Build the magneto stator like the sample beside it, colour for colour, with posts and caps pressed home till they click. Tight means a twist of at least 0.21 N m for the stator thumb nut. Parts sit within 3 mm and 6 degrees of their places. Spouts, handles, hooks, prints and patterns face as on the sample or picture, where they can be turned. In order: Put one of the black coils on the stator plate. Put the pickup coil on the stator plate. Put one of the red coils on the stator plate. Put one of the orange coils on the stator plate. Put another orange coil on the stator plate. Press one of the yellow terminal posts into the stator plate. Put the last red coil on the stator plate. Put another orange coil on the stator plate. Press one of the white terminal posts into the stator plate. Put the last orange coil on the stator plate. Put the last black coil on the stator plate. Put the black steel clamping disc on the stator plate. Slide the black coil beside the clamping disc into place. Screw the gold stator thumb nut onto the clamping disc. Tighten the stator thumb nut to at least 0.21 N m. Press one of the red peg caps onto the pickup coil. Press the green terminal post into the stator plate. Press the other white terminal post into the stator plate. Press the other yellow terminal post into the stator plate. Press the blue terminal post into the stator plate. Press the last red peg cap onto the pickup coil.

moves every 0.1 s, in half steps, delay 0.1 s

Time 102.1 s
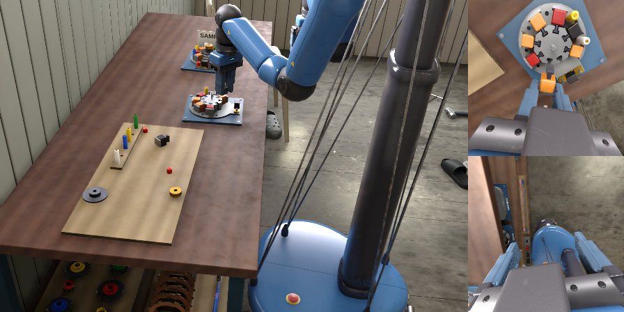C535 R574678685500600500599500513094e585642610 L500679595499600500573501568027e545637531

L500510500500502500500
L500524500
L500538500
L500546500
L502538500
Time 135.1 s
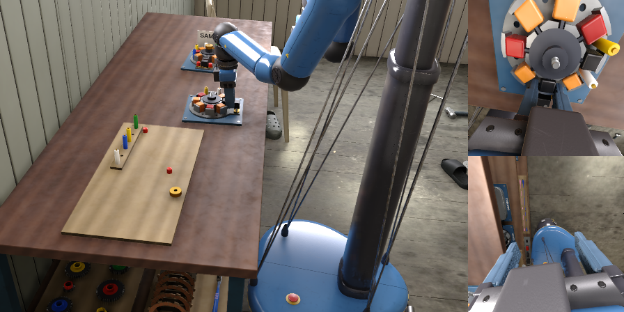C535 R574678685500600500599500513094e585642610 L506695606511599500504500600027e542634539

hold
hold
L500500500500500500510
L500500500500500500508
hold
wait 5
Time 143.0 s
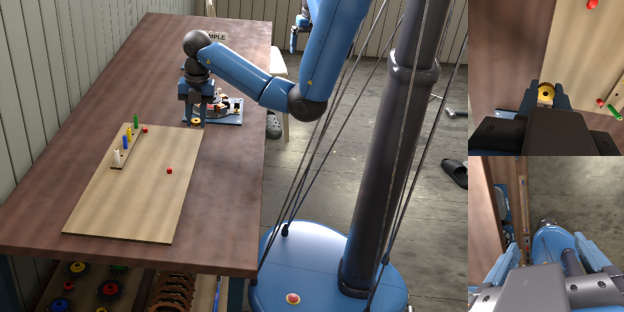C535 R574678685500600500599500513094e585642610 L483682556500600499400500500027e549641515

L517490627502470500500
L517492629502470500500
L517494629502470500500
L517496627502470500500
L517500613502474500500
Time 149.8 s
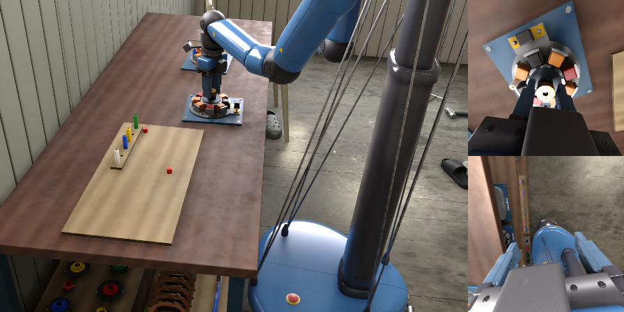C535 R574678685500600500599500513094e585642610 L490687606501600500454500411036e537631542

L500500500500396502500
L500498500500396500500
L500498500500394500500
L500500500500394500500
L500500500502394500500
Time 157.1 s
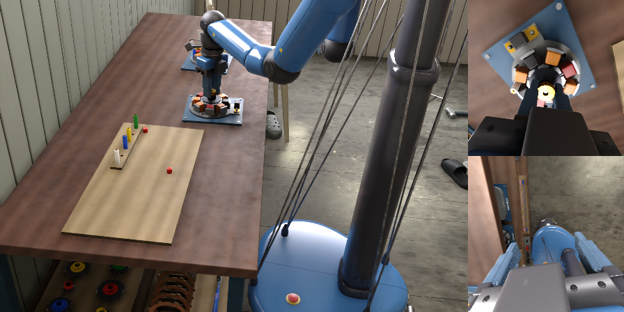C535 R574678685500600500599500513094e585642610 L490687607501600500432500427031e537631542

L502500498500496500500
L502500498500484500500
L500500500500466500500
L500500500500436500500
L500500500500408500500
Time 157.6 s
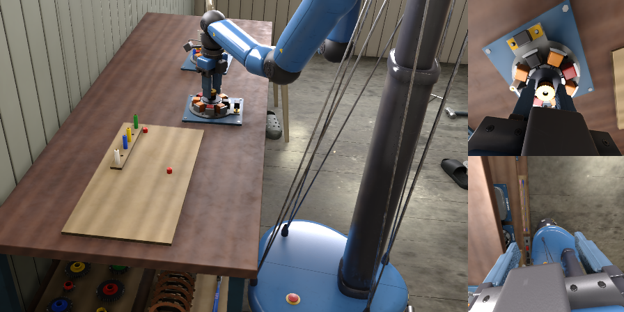C535 R574678685500600500599500513094e585642610 L490687607501600500447500415036e537631542

L500500500500398500500
L500500500500396500500
L500500500500394500500
L500500500500394500500
L500500500500394500500
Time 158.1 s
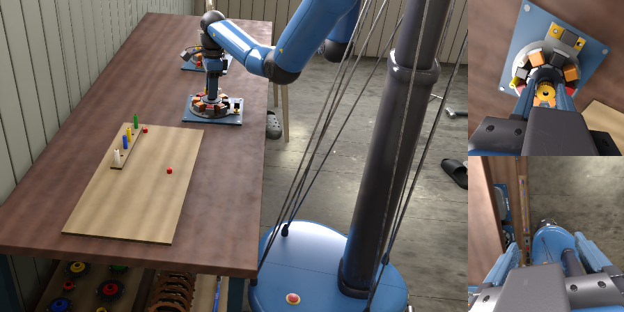C535 R574678685500600500599500513094e585642610 L490687607500600500541500409036e537631542

L500500500500394500500
L502498500500394500500
L502498500500394500500
L500500500500396500500
L500500500500394500500
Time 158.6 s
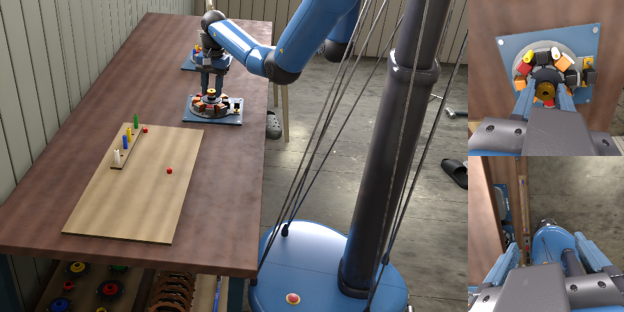C535 R574678685500600500599500513094e585642610 L490687607500600500599500486036e537631542

L500500500500394500500
L500500500500394500500
L500498498502396500500
L500498498502396500500
L500500500500394500500
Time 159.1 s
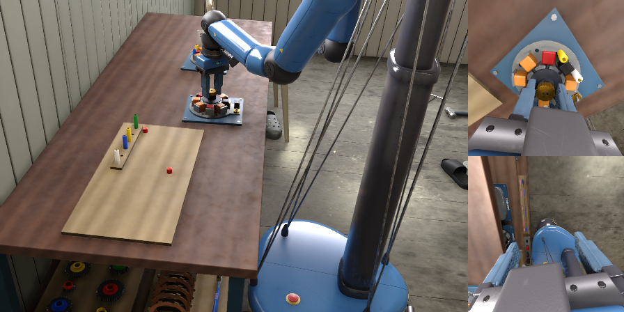C535 R574678685500600500599500513094e585642610 L490687606500600500566500575036e537632541

L500500500500394500500
L500500500500394500500
L500500500500394500500
L500498500500394500500
L500498500502394500500
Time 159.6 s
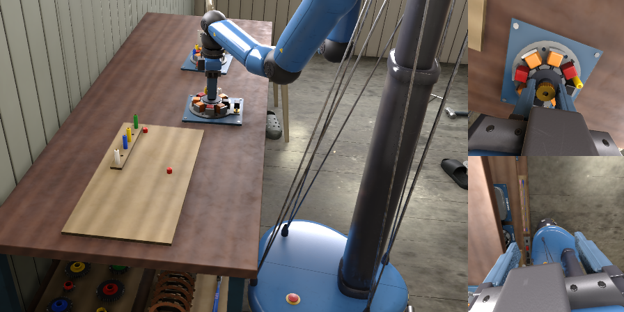C535 R574678685500600500599500513094e585642610 L490687606500600499471501596036e537631542

L500500500502396500500
L500500500500396500500
L500500500500394500500
L500500500500398500500
L502500500500424500500
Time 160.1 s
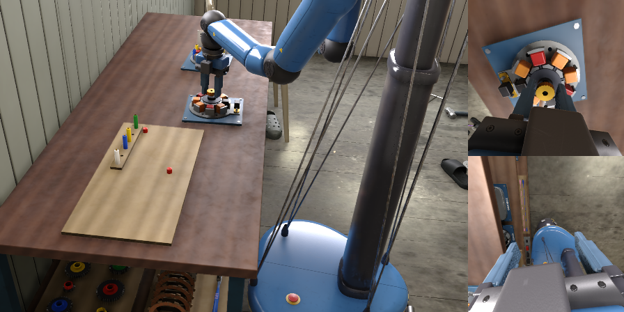C535 R574678685500600500599500513094e585642610 L490687607500600500404500528036e537631542

L500498500500452500500
L500498500500478500500
L500500500500494500500
hold
L500500500500500500464
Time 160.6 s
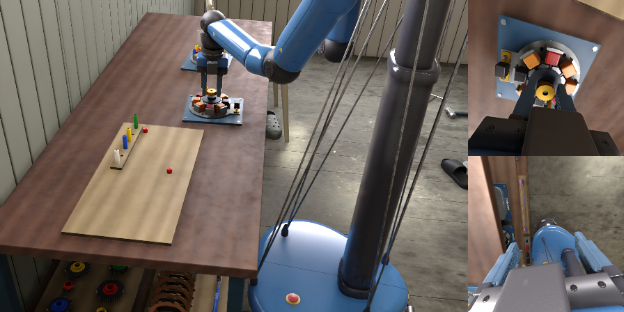C535 R574678685500600500599500513094e585642610 L490687607500600500400500496036e537631542

hold
hold
hold
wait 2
L500498500500502500500
L500500500500516500500
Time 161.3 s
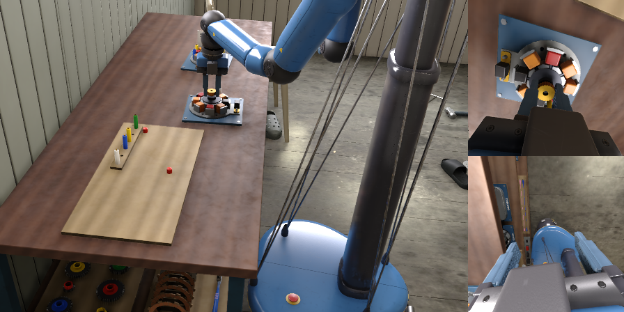C535 R574678685500600500599500513094e585642610 L490687607500600500400500497027e537631542

L500500500500534500500
L500500498500564500500
L500500498500592500500
L500500498500604500500
L500500500500606500500
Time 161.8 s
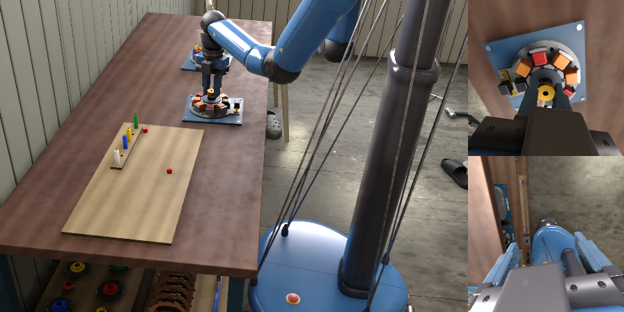C535 R574678685500600500599500513094e585642610 L490687607500600500420500559027e537631542

L500500500500604500500
L500500500500606500500
L500500500500606500500
L498500500500606500500
L498500500500606500500
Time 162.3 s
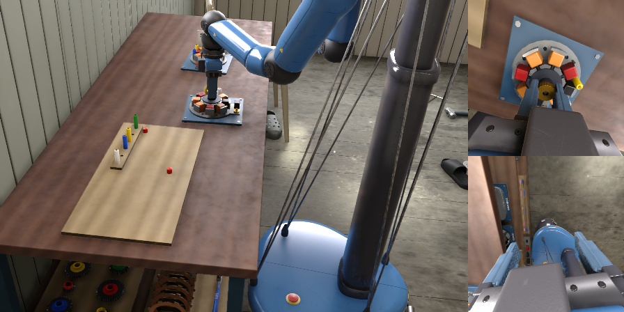C535 R574678685500600500599500513094e585642610 L490687606500600500507500600027e537631542

L498500500500606500500
L498498500500604500500
L498498500500604500500
L500498500500606500500
L500498500500606500500
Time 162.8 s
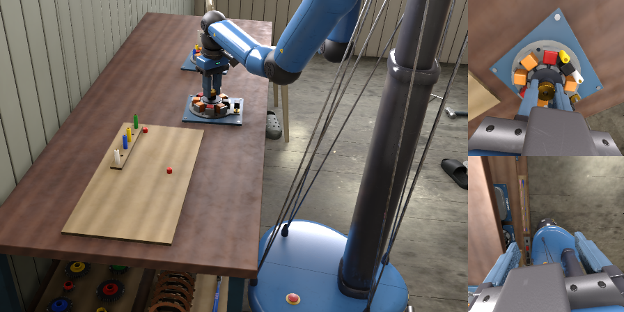C535 R574678685500600500599500513094e585642610 L490687606500600500588500548027e537632542

L500498500500606500500
L500498500500606500500
L500498500500606500500
L500498500500606500500
L500498500500606502500
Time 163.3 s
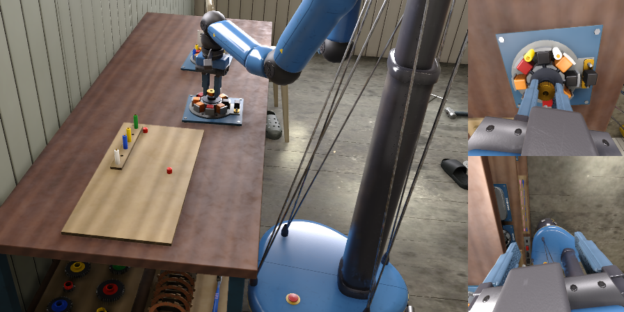C535 R574678685500600500599500513094e585642610 L490687606500600500588500452027e537632542

L500498500500606500500
L500498500500604500500
L500498500500606502500
L500498500500606500500
L500498500500606500500
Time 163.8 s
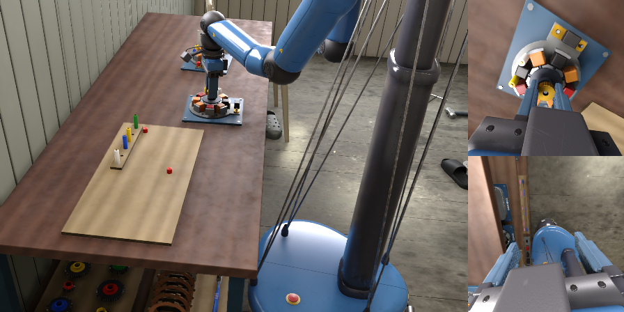C535 R574678685500600500599500513094e585642610 L490687606501600500507500400027e537631542

L500498500500606500500
L500498500500600500500
L500498500500576500500
L500498500500548500500
L500498500500524500500
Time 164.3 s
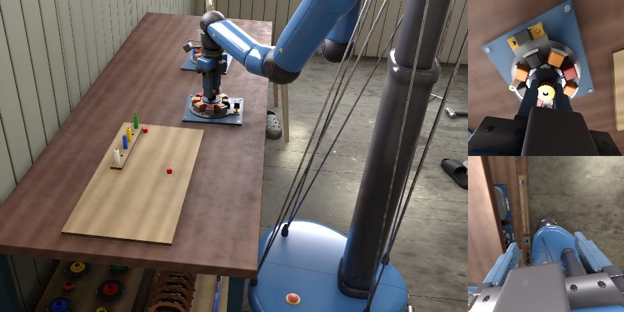C535 R574678685500600500599500513094e585642610 L490687607501600500434500424027e537631542

hold
hold
L500498500500500500510
L500498500500500500509
hold
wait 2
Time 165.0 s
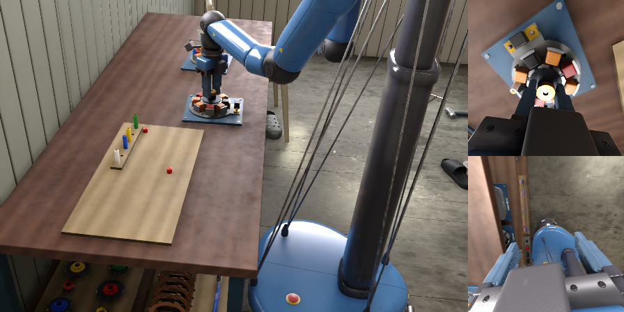C535 R574678685500600500599500513094e585642610 L490687607501600500432500427036e537631542

hold
L502500498500498500500
L502500498500484500500
L500500500500466500500
L500500500500436500500
L500500500500408500500
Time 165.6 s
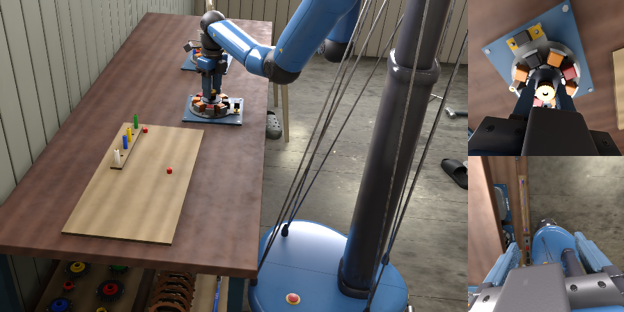C535 R574678685500600500599500513094e585642610 L490687606501600500447500415036e537631542

L500500500500396500500
L500500500500394500500
L500500500500396500500
L500498500500394500500
L500498500500394500500
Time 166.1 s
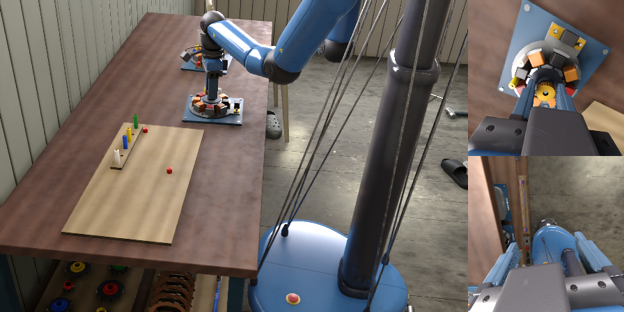C535 R574678685500600500599500513094e585642610 L490687607500600500541500409036e537631542

L500500500500394500500
L500500500500394500500
L500500500500396500500
L500500500500396500500
L502500500500394500500
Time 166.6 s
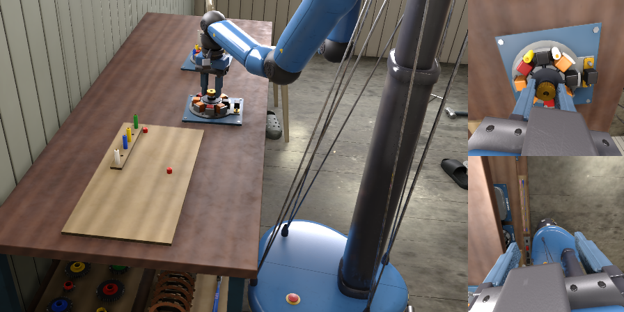C535 R574678685500600500599500513094e585642610 L490687607500600500599500485036e537631542

L502498500500394500500
L500498500500394500500
L500500500500394500500
L500500498500396500500
L500498498500396500500
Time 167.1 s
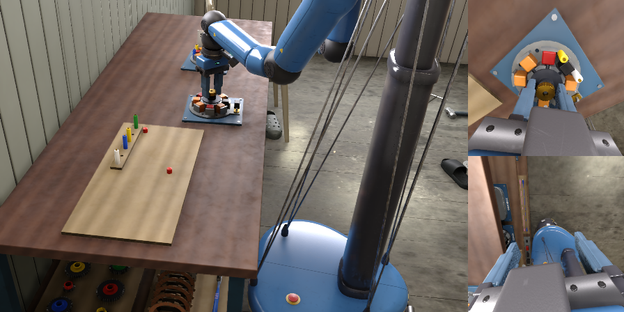C535 R574678685500600500599500513094e585642610 L490687607500600500565500576036e537631542

L500498500500394500500
L500500500502394500500
L500500500502394500500
L500500500500394500500
L500500500500394500500
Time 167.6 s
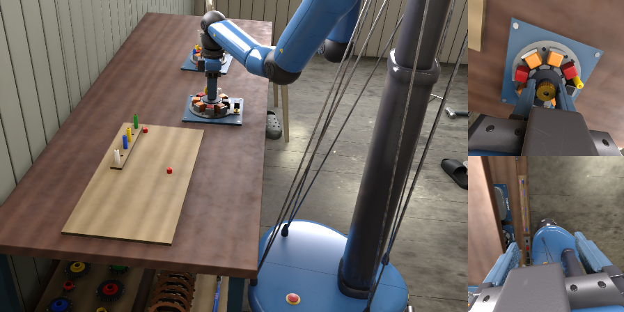C535 R574678685500600500599500513094e585642610 L490687606500600500471500596036e537631542

L500500500500396500500
L500498500500396500500
L500498500500394500500
L500500500500398500500
L500500500500424500500
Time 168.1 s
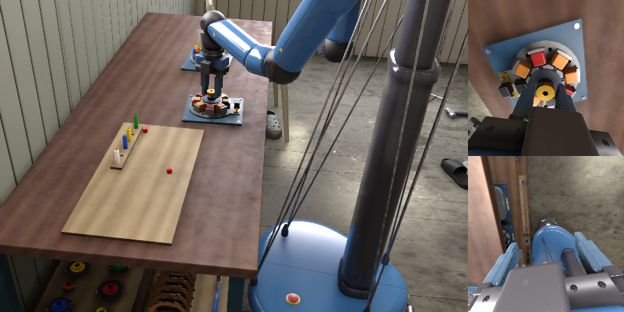C535 R574678685500600500599500513094e585642610 L490687606500600499404500528036e537631542

L500500500500452500500
L500500500500476500500
hold
hold
L502498500500502500464
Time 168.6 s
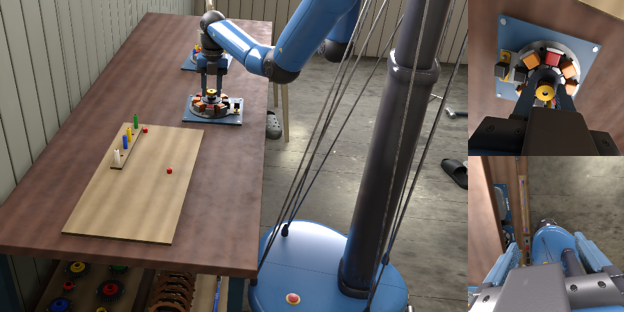C535 R574678685500600500599500513094e585642610 L490687607501600499400500496036e537631542

hold
L500500500
hold
hold
hold
L500500500500502500500
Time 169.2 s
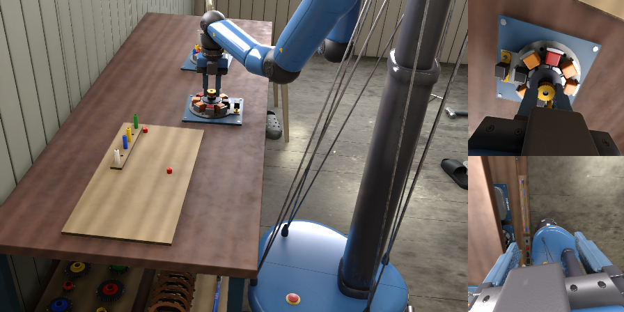C535 R574678685500600500599500513094e585642610 L490687607501600499400501497027e537631542

L500500500500514500500
L500500500500534500500
L500500500500566500500
L500500500500592500500
L500500500500602500500
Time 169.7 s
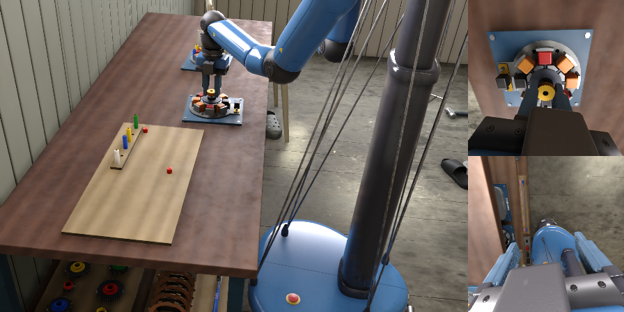C535 R574678685500600500599500513094e585642610 L490687607500600499409501542027e537631542

L500500500500604500500
L500500500500606500500
L500500500500606500500
L500500500500606500500
L500500500500606500500
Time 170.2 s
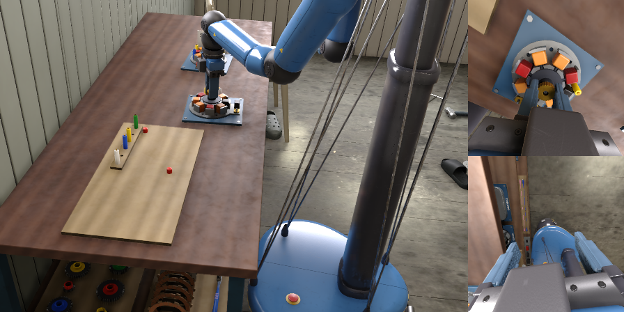C535 R574678685500600500599500513094e585642610 L490687606500600499487500599027e537631542

L500500500500606500500
L498500500500606500500
L498500500500606500500
L500500500500604500500
L500500500500604500500
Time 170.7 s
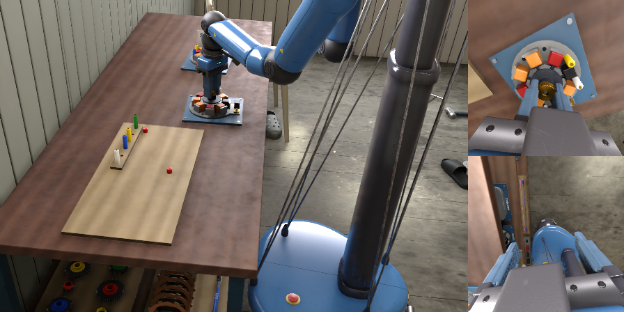C535 R574678685500600500599500513094e585642610 L490687606500600500576500565027e537632542

L500500500500606500500
L500500500500606500500
L500500500500606500500
L500500500500606500500
L500500500500606500500
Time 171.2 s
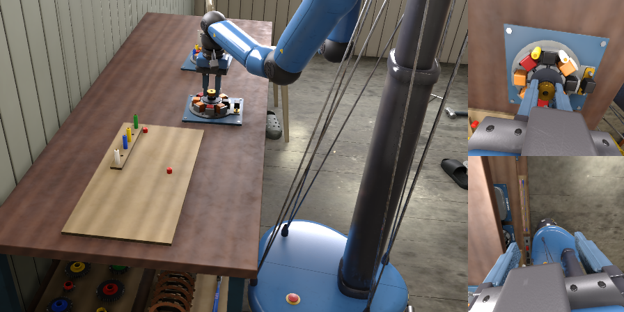C535 R574678685500600500599500513094e585642610 L490687606500600500595500470027e537632541

L500498500500606500500
L500498500500606500500
L500498500500606500500
L500498500500606502500
L500498500500604502500
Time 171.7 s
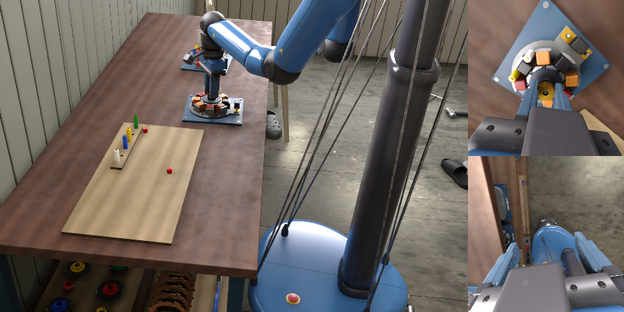C535 R574678685500600500599500513094e585642610 L490687606500600500526500403027e537631542

L500498500500606500500
L500498500500606500500
L500498500500600502500
L500498500500576502500
L500500500500548500500
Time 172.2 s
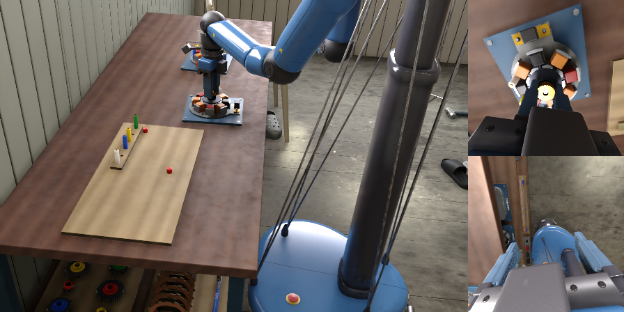C535 R574678685500600500599500513094e585642610 L490687607501600500440500420027e537631542

L500500500500524500500
hold
hold
L500500500500500500510
L500500500500500500509
hold
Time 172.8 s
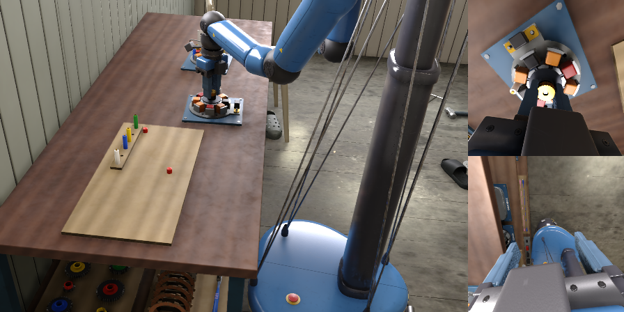C535 R574678685500600500599500513094e585642610 L490687607501600500432500427027e537631542

hold
L500498500500496500500
L500498500500484500500
L500500500500468500500
L502500498500440500500
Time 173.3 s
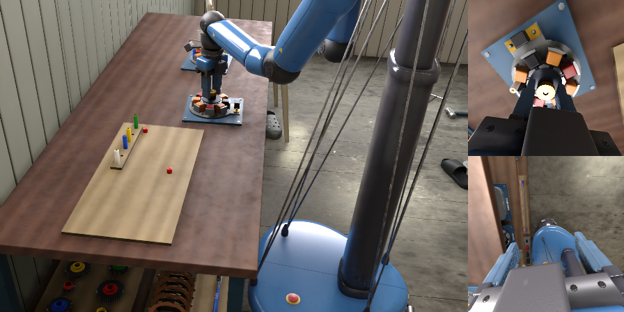C535 R574678685500600500599500513094e585642610 L490687607501600500438500421036e537631542

L502500498500416500500
L500500500500406500500
L500498500500404500500
L500498500500404500500
L500500500500404500500
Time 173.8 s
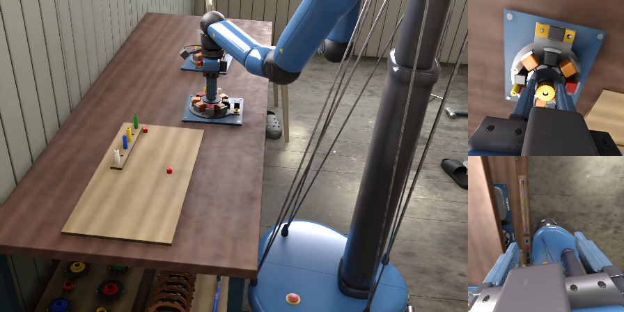C535 R574678685500600500599500513094e585642610 L490687606501600500515500401036e537631542

L500500500500404500500
L500500500500404500500
L500500500500404500500
L500500500500406500500
L500500500500406500500
